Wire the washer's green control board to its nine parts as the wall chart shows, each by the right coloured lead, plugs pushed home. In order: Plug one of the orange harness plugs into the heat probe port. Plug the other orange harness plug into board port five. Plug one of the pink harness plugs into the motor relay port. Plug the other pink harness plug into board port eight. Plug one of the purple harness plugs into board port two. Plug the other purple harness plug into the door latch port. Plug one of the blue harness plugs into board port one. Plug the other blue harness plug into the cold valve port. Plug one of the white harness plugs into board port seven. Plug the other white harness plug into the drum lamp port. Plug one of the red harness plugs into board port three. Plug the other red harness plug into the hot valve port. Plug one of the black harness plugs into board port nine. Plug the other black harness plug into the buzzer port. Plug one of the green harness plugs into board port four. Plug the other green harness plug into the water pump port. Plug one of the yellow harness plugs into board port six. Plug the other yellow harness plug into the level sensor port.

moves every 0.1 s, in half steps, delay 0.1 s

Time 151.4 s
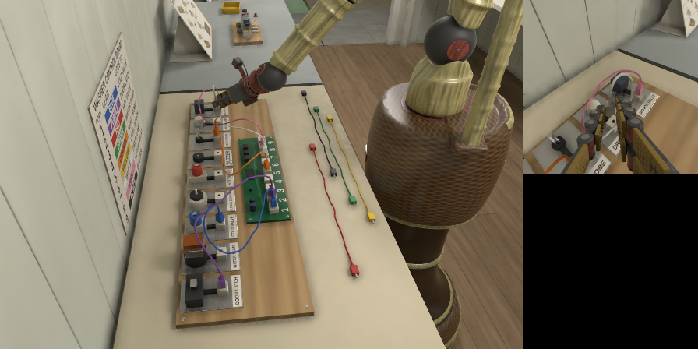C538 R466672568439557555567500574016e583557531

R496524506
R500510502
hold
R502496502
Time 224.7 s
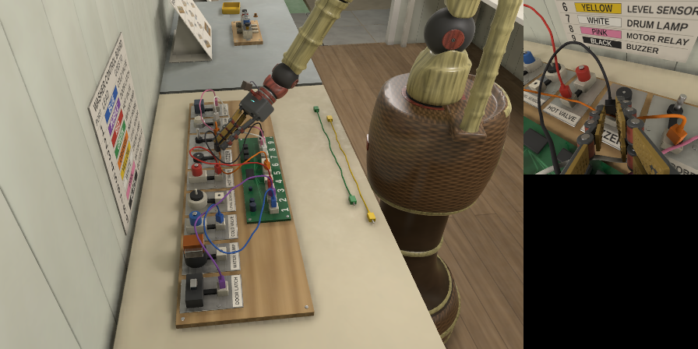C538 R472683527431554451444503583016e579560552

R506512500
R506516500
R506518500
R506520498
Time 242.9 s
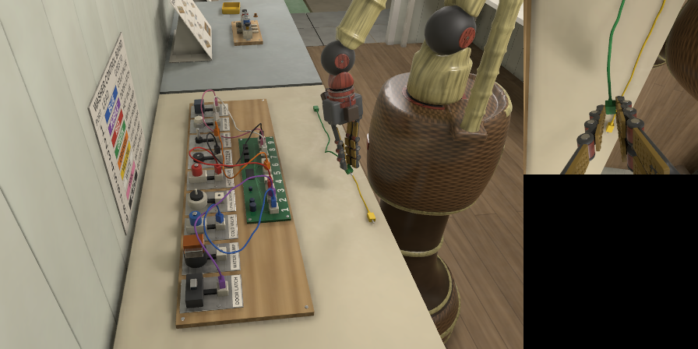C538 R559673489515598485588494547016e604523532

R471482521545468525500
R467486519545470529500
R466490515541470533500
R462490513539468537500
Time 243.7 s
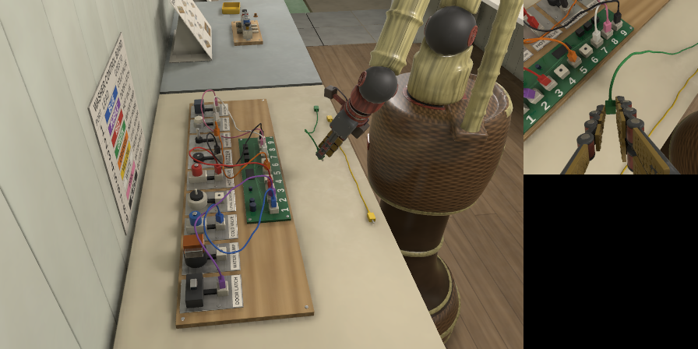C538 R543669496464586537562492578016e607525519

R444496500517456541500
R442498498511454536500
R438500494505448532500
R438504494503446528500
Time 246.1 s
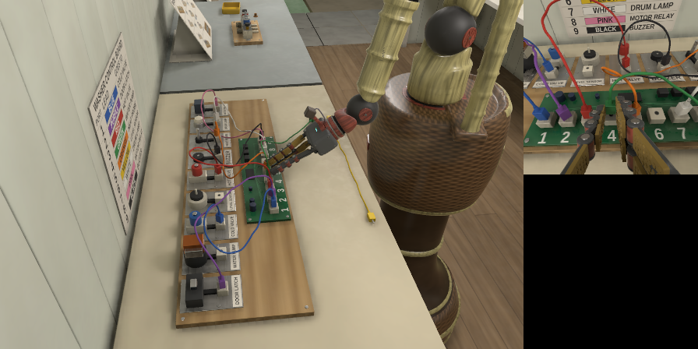C538 R511681494419557489488502599016e601545525

R504508502
R504510502
R504512502
R504514504
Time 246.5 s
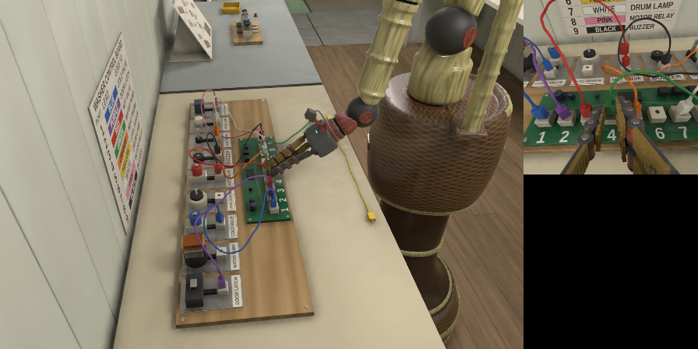C538 R511682494418557489488502599016e600547524

R506518504
R506520504
R504518504
hold
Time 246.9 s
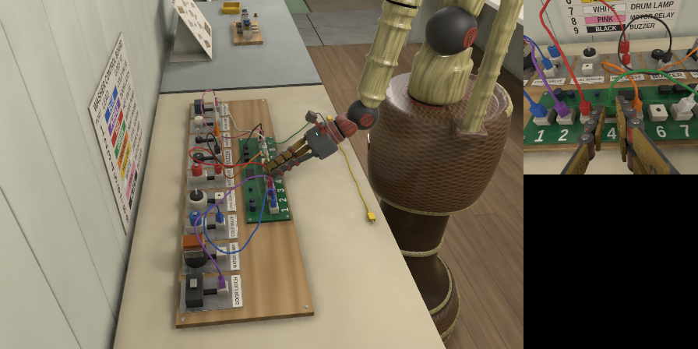C538 R511684494418556489488502599016e599548523

R504512504
R504508504
R502502504
R502498504
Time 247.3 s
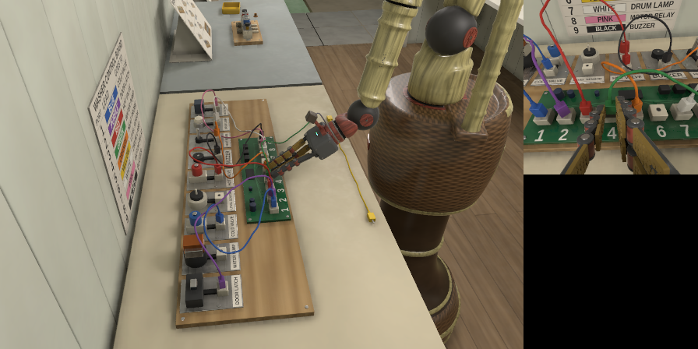C538 R511684493418556489488502599016e599548523

hold
hold
R504496502500500500500
hold
hold
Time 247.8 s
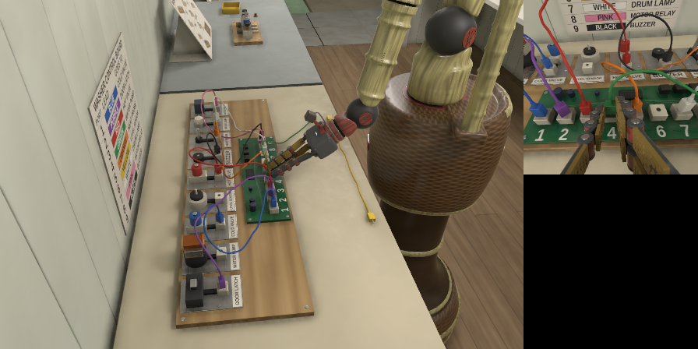C538 R511684493419557489488502599016e599547524

hold
R502496502500500500511
hold
hold
hold
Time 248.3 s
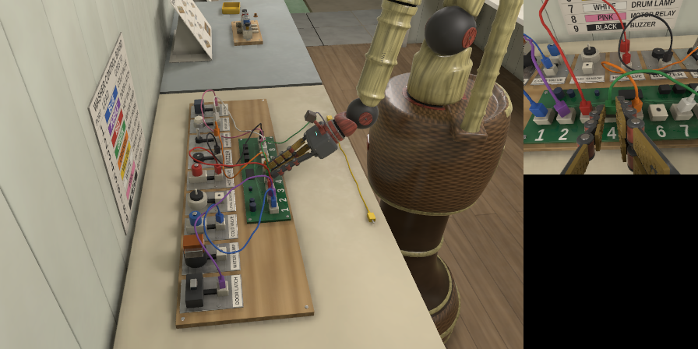C538 R511684493419557489488502599016e599547524

hold
hold
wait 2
R514488504
R528478507498504500500
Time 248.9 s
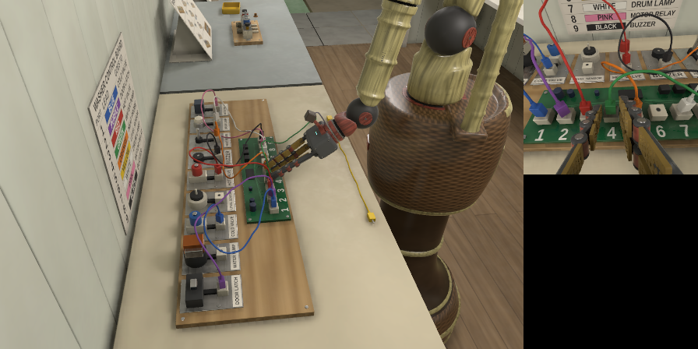C538 R511684494419557489488502599027e599547524

R546460513488516500500
R555448524478532499500
R551448536468548501500
R539458543460560503500
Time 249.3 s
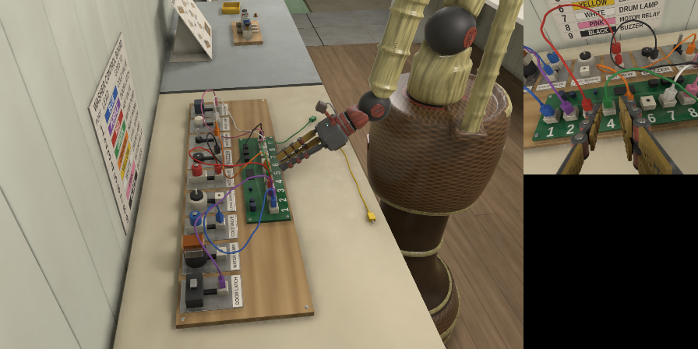C538 R519676496418557494499510599027e607541526

R527470549454566505500
R520478553454570509500
R518482557454570511500
R518486557454568513500
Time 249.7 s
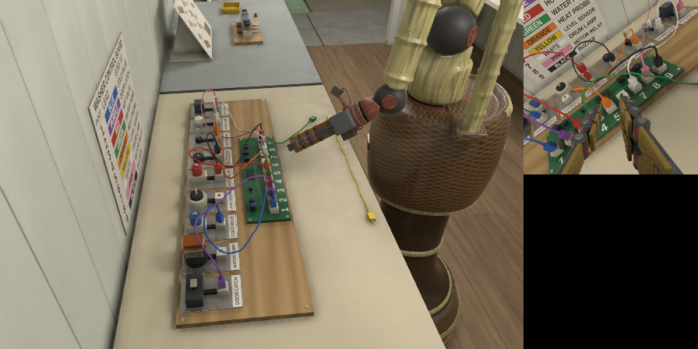C538 R526670506418555514541541581027e613537528

R516488561454568515500
R514492562455570517500
R514492562457570519500
R514494560459568521500
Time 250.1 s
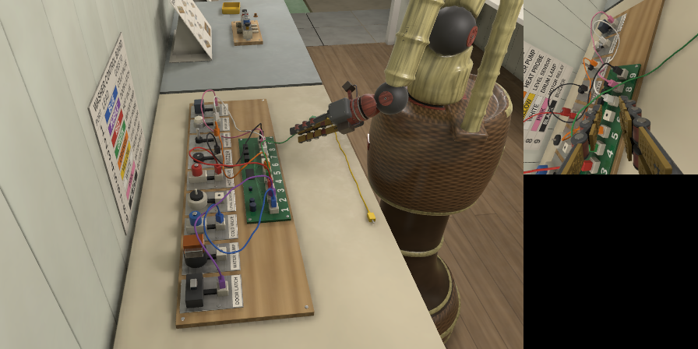C538 R529668518424555534565567535027e615537529

R512496560459568525500
R512498562461570527500
R514498562461570527500
R514496562463568529500
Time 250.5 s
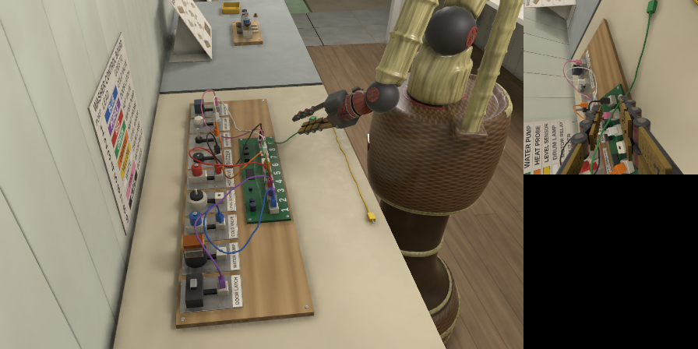C538 R531667531436557553556581481027e615539531

R514498562465568531500
R512498562469570531500
R512500562471570531500
R512500560471570533500
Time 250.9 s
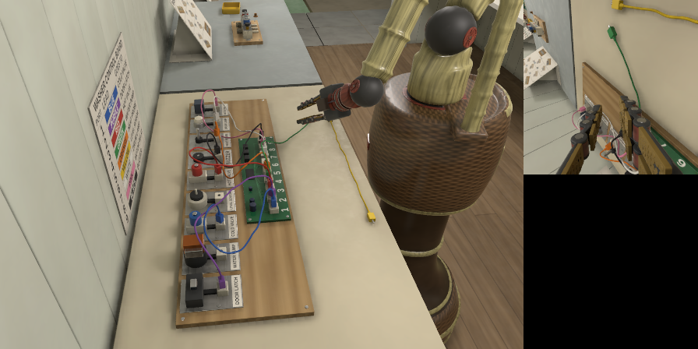C538 R534668544454560565517578440027e614541534

R514500560473570535500
R514500560477570535500
R512500560479570535500
R512502560481570533500
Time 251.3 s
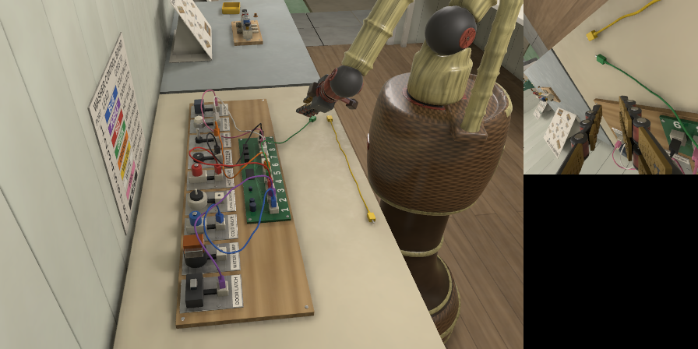C538 R536668555472564571470565430027e612542536

R512502558483570534500
R512504558485572536500
R510504556487572536500
R510506556489572534500
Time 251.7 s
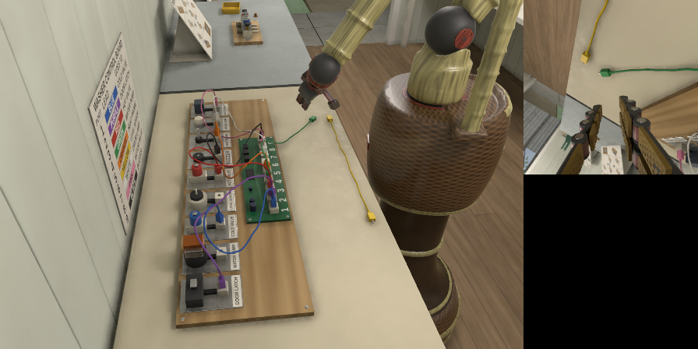C538 R538670569495571570419538456027e608543539

R510506554491572534500
R512510552491572532500
R511514546493568528500
R509520538495560524500
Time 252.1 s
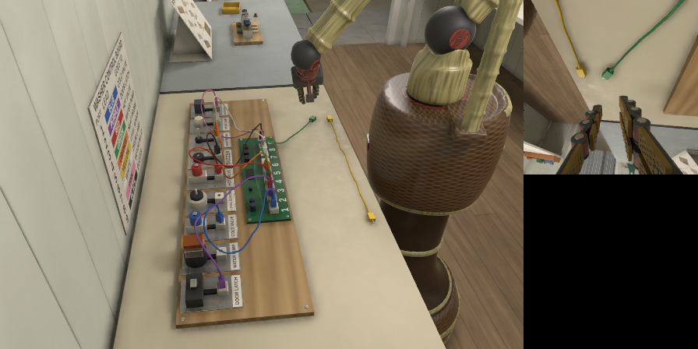C538 R540672581514577562401514505027e604544543

R505530526497546518500
R506538516500532514500
R506534508500518508500
R504522504
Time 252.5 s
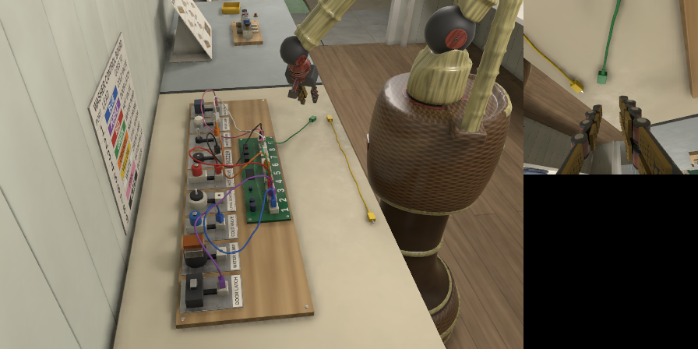C538 R541679587524582553408501540027e597547547

R502510502
hold
hold
hold
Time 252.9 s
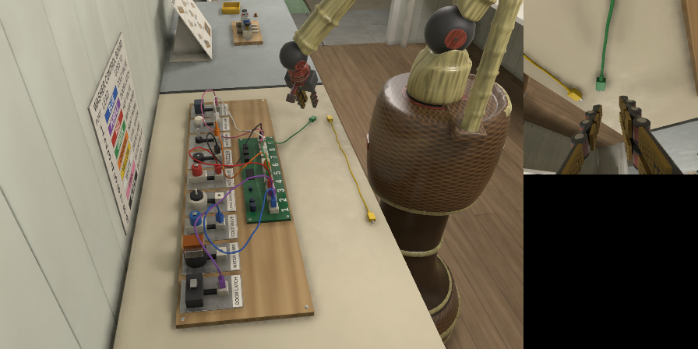C538 R541682587524582552409500542027e595549547

R504500496500504500500
R508506492500510500500
R512512486500518500500
R515520482500524500500
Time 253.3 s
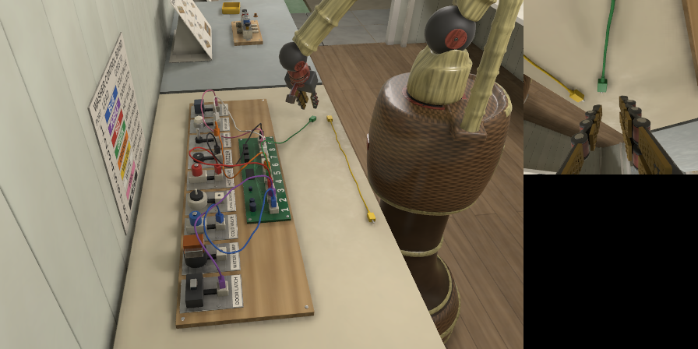C538 R542683586526582551411500545027e594549547

R512528486500520500500
R508532494
R506530500500504502500
R504524500
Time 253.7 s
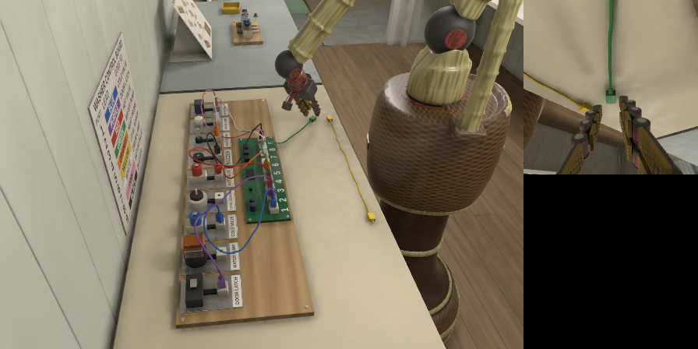C538 R544689583533581548417500556027e589553547

R502514502
R502508502
hold
hold
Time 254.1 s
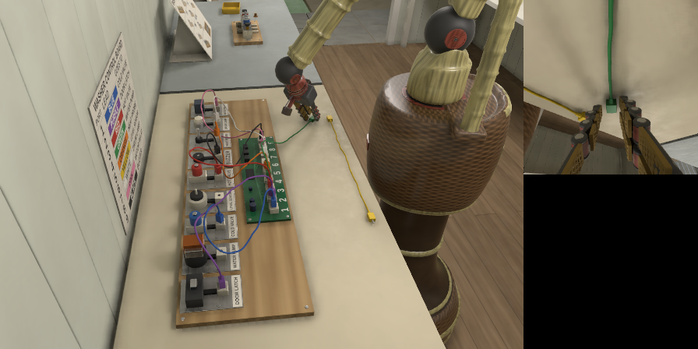C538 R544693583533582548418499557027e587555547

hold
hold
R502500500
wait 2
R502500502498500500473
hold
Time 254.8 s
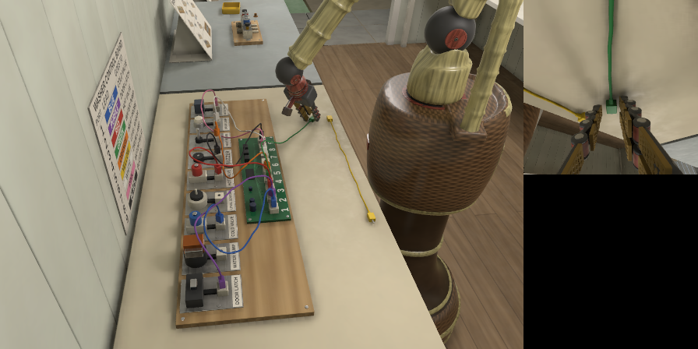C538 R544693583532582548418499557027e586555547

hold
hold
hold
hold
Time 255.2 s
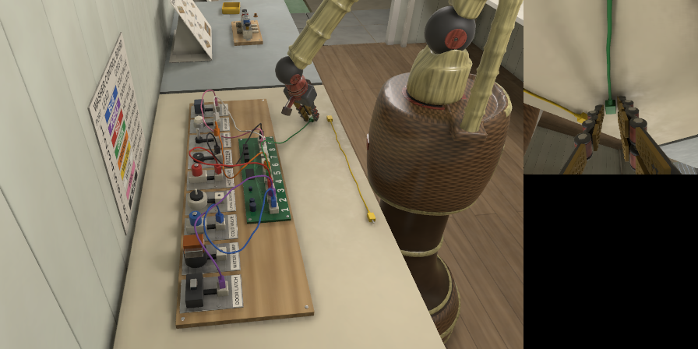C538 R544693583532582547418499557018e586555547

hold
hold
hold
hold
R504484498
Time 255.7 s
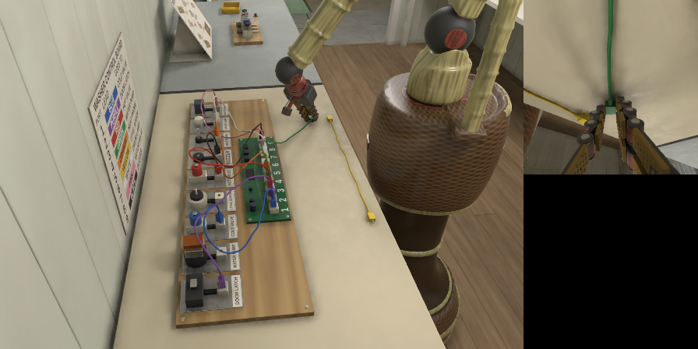C538 R544693583532582547418499557016e587555547

R500466494496500500500
R493440482492498502500
R487420468486500504500
R479408451478500507500
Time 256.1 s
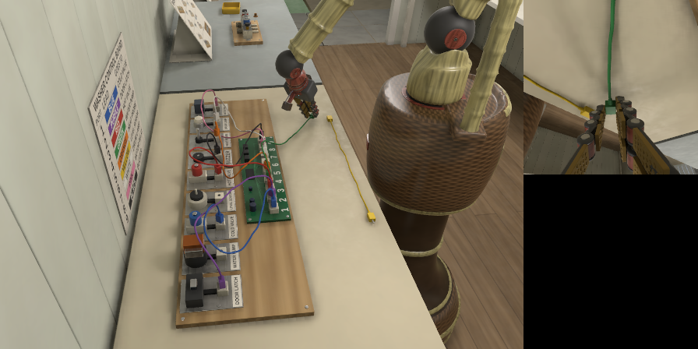C538 R543687581531583545417501556016e590550547

R476406439474498509500
R472408429470498509500
R468412425468498509500
R464418421466496511500
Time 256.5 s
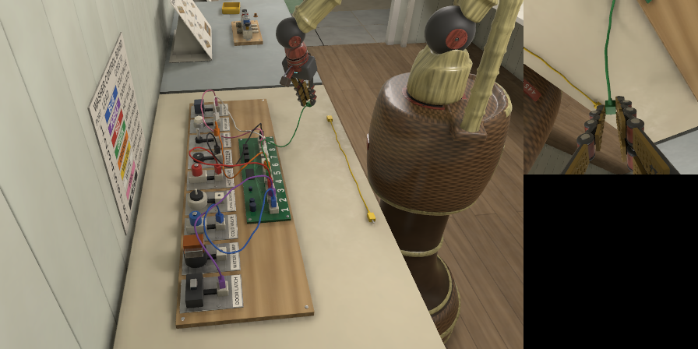C538 R538668569524592531416504554016e602538546

R466424417464494513500
R465430413464492513500
R465434411464492513500
R463440407464492515500
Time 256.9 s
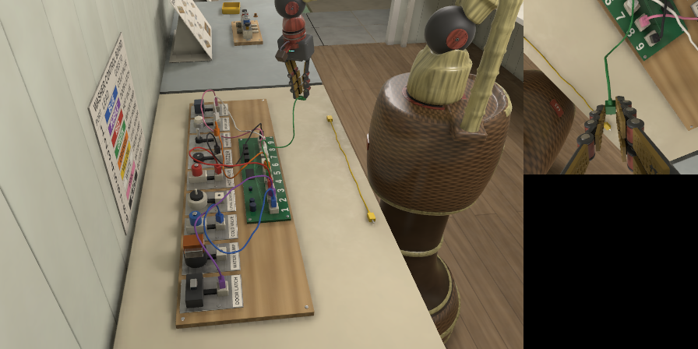C538 R531652551515599508413509548016e610530545

R459444405461492517500
R459452403461492517500
R459458401463492517500
R459464397465494517500
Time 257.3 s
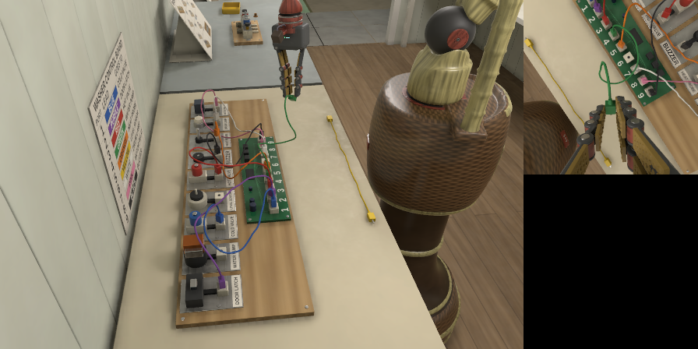C538 R522641530504599483409511540016e613527545

R457468395465494517500
R457474393465494517500
R455480393465494517500
R455488393467496517500
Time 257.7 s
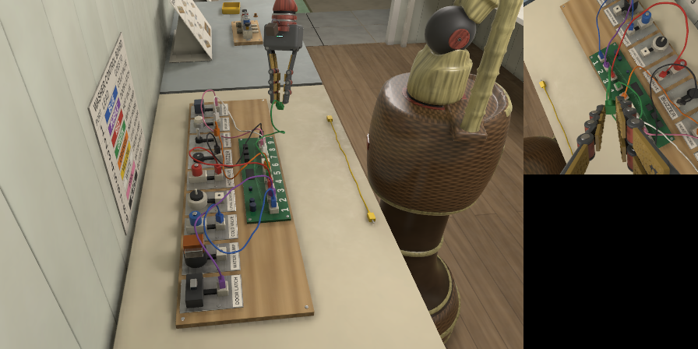C538 R513636508495592461406509533016e611527543

R457494391469498517500
R459500391469500517500
R457504391471502517500
R459512393474504515500e455528475
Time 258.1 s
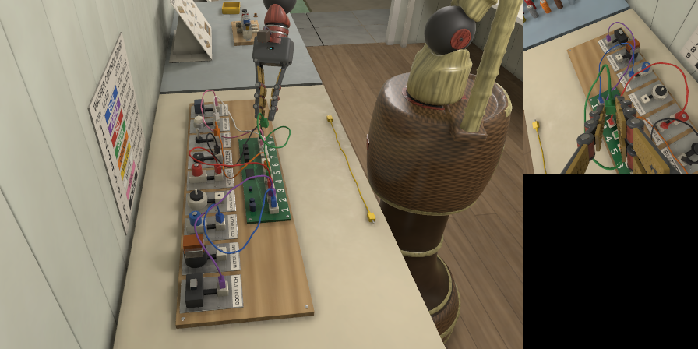C538 R505635487487582445405505529016e605531541

R459518393476504513500e449532470
R461530395480504511500
R463542397482506509500e445546462
R465550403484508510500
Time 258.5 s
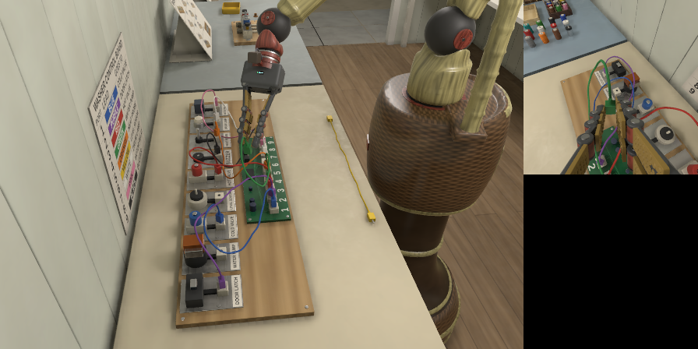C538 R494640461479569431405501530016e595538535

R469560409486508508500e443554454
R472572417488508508500
R474582427490508506500e445568452
R480588443492508504500e445566454
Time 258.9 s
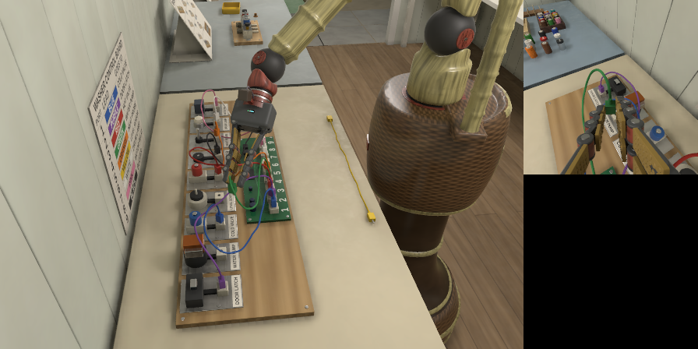C538 R487652440473561426406500534016e584548525

R481584457
R487574474498506502500
R490558486
R494540496
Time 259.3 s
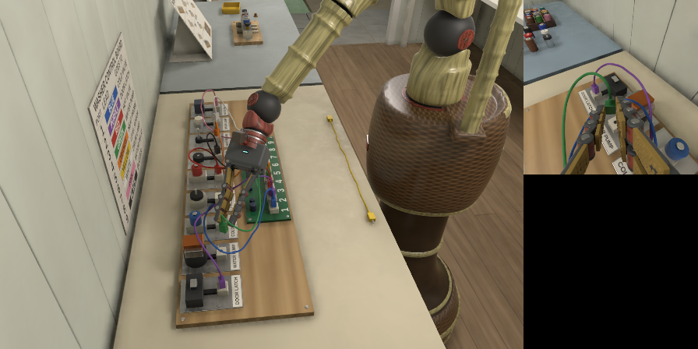C538 R482671430469559425407500538016e575561518

R496526502
hold
R502502502
hold
